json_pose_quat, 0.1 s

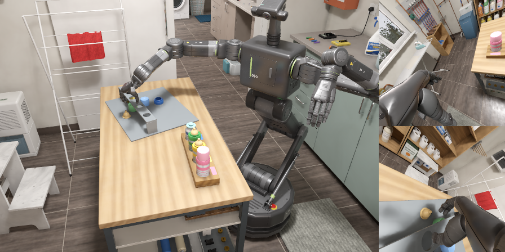R 537 -524 116, -23 -12 -97, 45 -89 0, 52, tips 15 12 125, 24 80 125, 6 80 125, -10 40 67, -21 39 60. L 350 395 317, 0 0 -100, -97 -25 0, 96, tips 15 12 123, 21 -106 124, 4 -106 125, -13 -107 122, -28 -104 102. Base. Camera 1399 759 950, -60 -58 -55, -69 72 -2
{"right": {"position": [0.537, -0.524, 0.116], "rotation": [0.032, 0.964, 0.231, -0.127], "gripper": 0.052, "thumb": [0.015, 0.012, 0.125], "index": [0.024, 0.080, 0.125], "middle": [0.006, 0.080, 0.125], "ring": [-0.010, 0.040, 0.067], "little": [-0.021, 0.039, 0.060]}, "left": {"position": [0.350, 0.395, 0.317], "rotation": [0.001, -0.789, 0.614, -0.001], "gripper": 0.096, "thumb": [0.015, 0.012, 0.123], "index": [0.021, -0.106, 0.124], "middle": [0.004, -0.106, 0.125], "ring": [-0.013, -0.107, 0.122], "little": [-0.028, -0.104, 0.102]}, "base": [0.000, 0.000, 0.000]}

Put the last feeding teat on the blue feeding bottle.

{"right": {"position": [0.569, -0.550, 0.093], "rotation": [0.032, 0.966, 0.220, -0.133], "gripper": 0.048, "thumb": [0.016, 0.018, 0.124], "index": [0.023, 0.075, 0.125], "middle": [0.006, 0.077, 0.125], "ring": [-0.010, 0.040, 0.066], "little": [-0.021, 0.039, 0.059]}}
